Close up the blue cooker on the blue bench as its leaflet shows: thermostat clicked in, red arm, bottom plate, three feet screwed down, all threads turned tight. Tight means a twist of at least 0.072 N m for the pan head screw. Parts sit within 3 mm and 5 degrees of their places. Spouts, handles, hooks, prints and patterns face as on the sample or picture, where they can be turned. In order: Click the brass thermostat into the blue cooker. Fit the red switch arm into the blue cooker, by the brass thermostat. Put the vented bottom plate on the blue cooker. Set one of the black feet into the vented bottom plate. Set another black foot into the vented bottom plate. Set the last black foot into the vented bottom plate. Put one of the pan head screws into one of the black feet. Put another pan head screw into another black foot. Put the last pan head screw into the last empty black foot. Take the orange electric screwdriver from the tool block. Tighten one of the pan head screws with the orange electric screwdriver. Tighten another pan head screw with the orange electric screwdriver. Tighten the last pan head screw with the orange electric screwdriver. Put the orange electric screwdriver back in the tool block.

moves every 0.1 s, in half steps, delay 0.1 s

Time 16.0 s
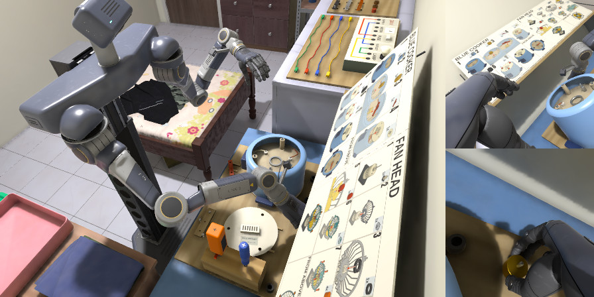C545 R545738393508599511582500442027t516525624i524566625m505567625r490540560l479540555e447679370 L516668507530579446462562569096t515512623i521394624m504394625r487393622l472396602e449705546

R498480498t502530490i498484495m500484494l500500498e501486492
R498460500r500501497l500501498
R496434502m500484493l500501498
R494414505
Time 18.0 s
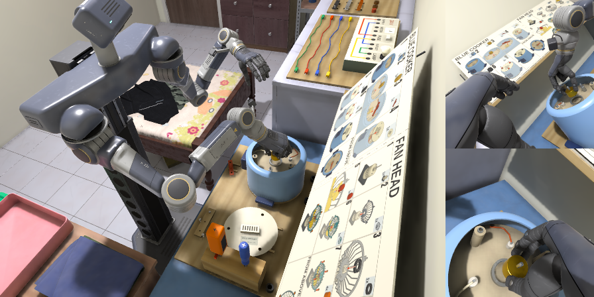C545 R530703441501599514600500491027t515524624i525566625m506567625r490543556l478542551e455666374 L517668507530579446462562569096t515512623i521394624m504394625r487393622l472396602e449705546

R498498498500500500500
Rt502533488
hold
hold
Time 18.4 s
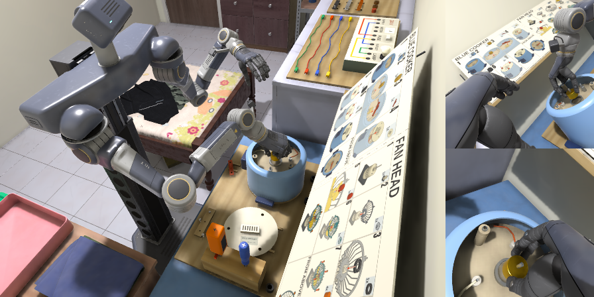C545 R530704441501599514600500491028t514524624i524565625m507567625r490543556l478542551e455666374 L516668507530579446462562569096t515512623i521394624m504394625r487393622l472396602e449705546

R498506500t504534487i497483494
R498512500500500498500
R498514500t505536486i497482493m499482492
R498510500
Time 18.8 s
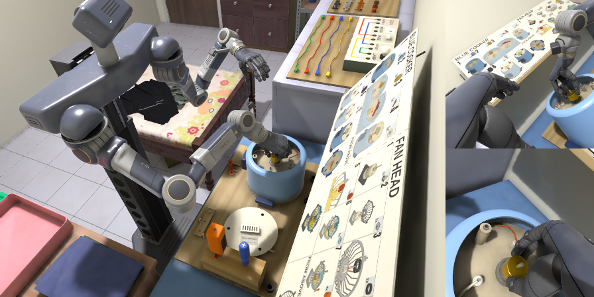C545 R531706441501599513600500491027t514524624i524565625m507567625r490543556l478542551e455668375 L516668507530579446462562569096t515512623i521394624m504394625r487393622l472396602e449705546

R496510500t505537485i497481493m499481492
R496510498t505538485
R498510498
R498510498
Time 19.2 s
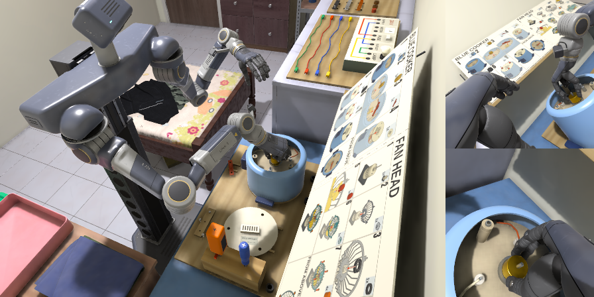C545 R531709441502599514600500491027t514524624i524565625m507567625r490543556l478542551e454669375 L516668507530579446462562569096t515512623i521394624m504394625r487393622l472396602e449705546

R496510500
R496510500
R496510500t505540484i497480493m499481492
R496514498t506542481i496478492m499479491
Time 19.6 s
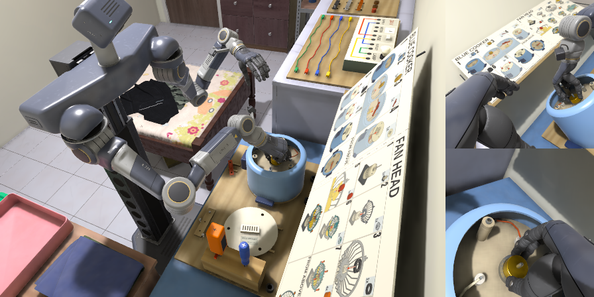C545 R531710441502599514600499491027t515524624i524565625m507567625r490543556l478542551e454670375 L516668507530579446462562569096t515512623i521394624m504394625r487393622l472396602e449705546

R496516498
R496520500
hold
Ri498479492
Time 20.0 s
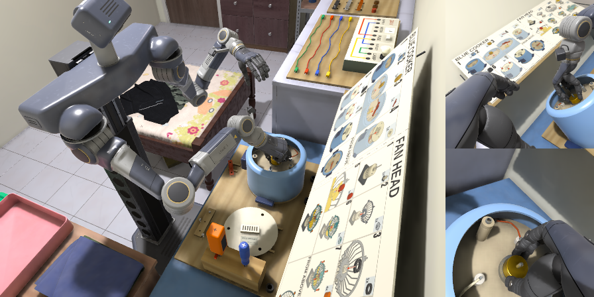C545 R531710441503599514600498491027t516524624i523566625m507566625r490543556l478542551e454670375 L516668507530579446462562569096t515512623i521394624m504394625r487393622l472396602e449705546

hold
hold
R496524498
R496530498
R496530498498500504500
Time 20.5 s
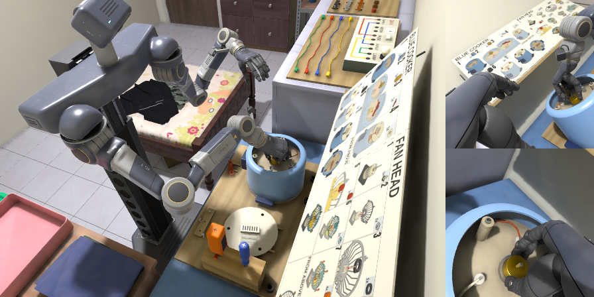C545 R531710441503599514600498491027t516523624i524565625m507566624r490543556l478542551e454671375 L516668507530579446462562569096t515512623i521394624m504394625r487393622l472396602e449705546

hold
hold
hold
R494518497e500498498
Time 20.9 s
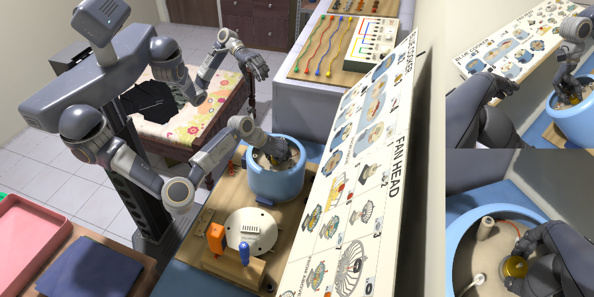C545 R531710442504599513600498491027t516523624i524565625m508566624r490543556l478542551e454670375 L516668507530579446462562569096t515512623i521394624m504394625r487393622l472396602e449705546

R494510497
R494500497
R494492497
hold
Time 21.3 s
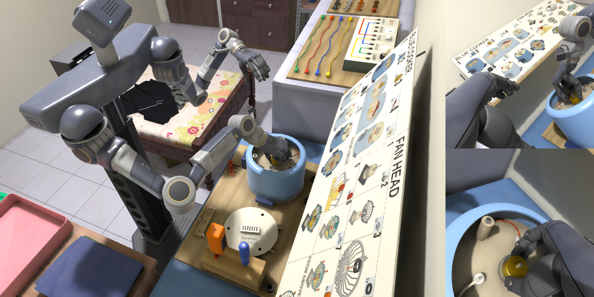C545 R531710442502599513600499491027t516523624i524565625m508566624r490543556l478542551e454669375 L517669507530579446461562569096t515512623i521394624m504394625r487393622l472396602e449705546

hold
Rt503534488i498484495m498484494
Rt501512497i499494498m499494498
Rt500499500i500501500m500501500
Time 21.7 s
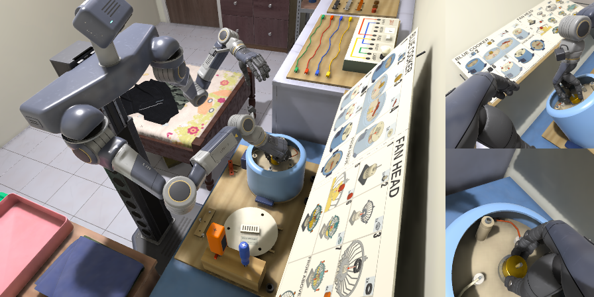C545 R530710441502599513600500491028t516523624i524565625m507566625r490543556l478542551e454669375 L517668507530579446462562569096t515512623i521394624m504394625r487393622l472396602e449705546

Rt500498500i499502500m501502500
Rt500497500i499503500m501503500
Rt500497500i500503500m501503500
Rt500492500i500510500m500510500r500498504l500498504
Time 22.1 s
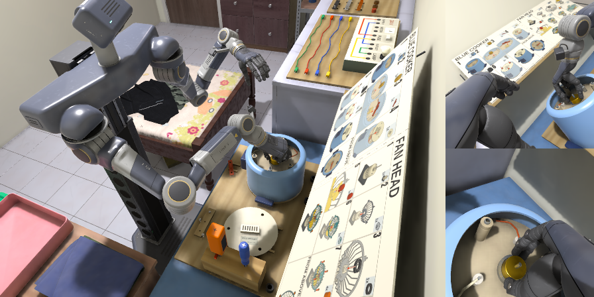C545 R530709441501599513600500491034t516520624i524569625m508570625r490543556l478542551e454669375 L516668507530579446462562569096t515512623i521394624m504394625r487393622l472396602e449705546

Rt499495500i500508500m499507500r500499504l500499503
Rt499498500r500498507l501498506
Rt499501500m499501500l501500503
Rr500500503l500500503
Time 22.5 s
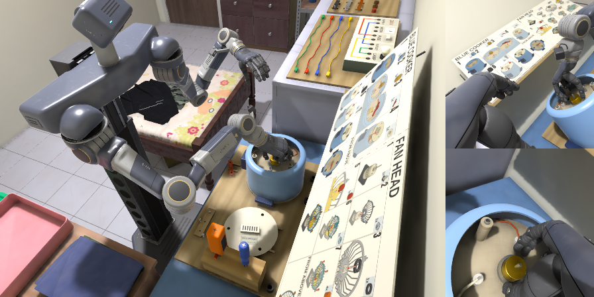C545 R530709441501599513600500491047t515515624i524577625m507577625r490540562l478540556e454669375 L516668507530579446462562569096t515512623i521394624m504394625r487393622l472396602e449705546

R498500498t500501500r500500502l500500502
R498502498r500500502
hold
R498498500r500500501l501500501
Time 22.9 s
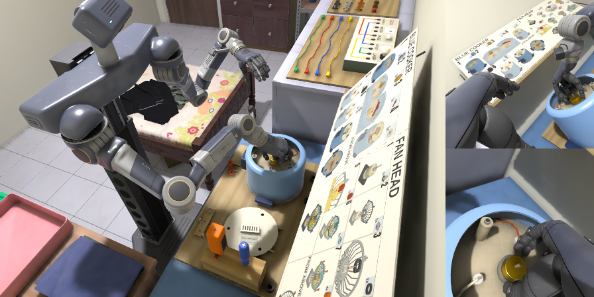C545 R530710441501599513600500491047t515516624i524577625m507577625r490540565l478540558e454669375 L516668507530579446462562569096t515512623i521394624m504394625r487393622l472396602e449705546

R496484500
R496468500
R490458503
R479456510500498498500
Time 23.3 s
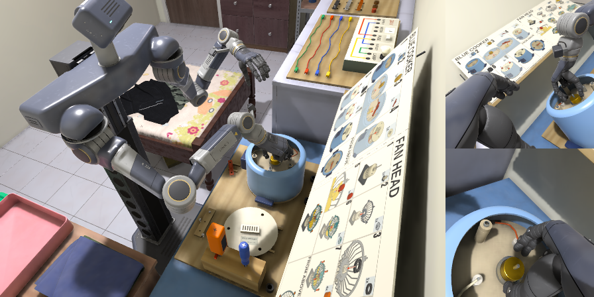C545 R530705441501599513600500491047t515516624i524577625m507577625r490540566l479540559e455667375 L516668507530579446462562569096t515512623i521394624m504394625r487393622l472396602e449705546

R456456524495496494500e506478495
R433456535493492493500e506478497
R416464541493490491500e504484500
R405474540491490491500
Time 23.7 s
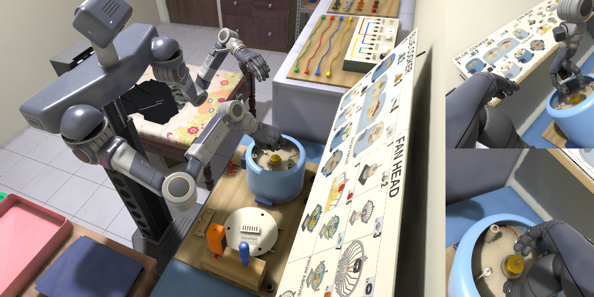C545 R520696447505599510600495495047t515516624i524577625m507577625r490540566l479540559e456663374 L516668507530579446462562569096t515512623i521394624m504394625r487393622l472396602e449705546

R401490536491490491500
R401506532491490491500
R402526528493492491500e501514510
R408544525495492492500e499520512
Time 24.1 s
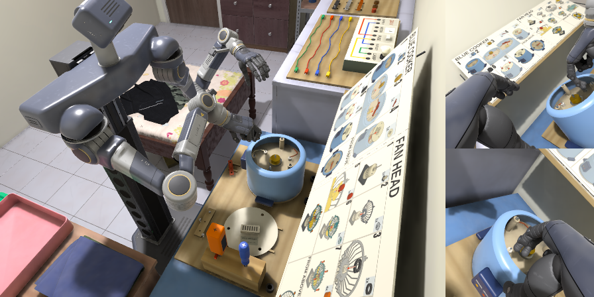C545 R499695455513599504599487503047t515516624i524577625m507577625r490540566l479540559e456665375 L516668507530579446462562569096t515512623i521394624m504394625r487393622l472396602e449705546

R424564522495494494500e495534515
R440580518496496496500e493538515
R457588512498496498500e487540509
R473586509e484540506
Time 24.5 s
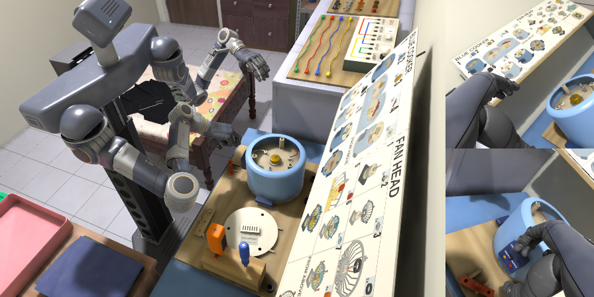C545 R484710459517599502598483508047t515516624i524577625m507577625r490540566l479540559e454673378 L516668507530579446462562569096t515512623i521394624m504394625r487393622l472396602e449705546

R486568503e486530503
R494546501e490518501
R496524498
hold
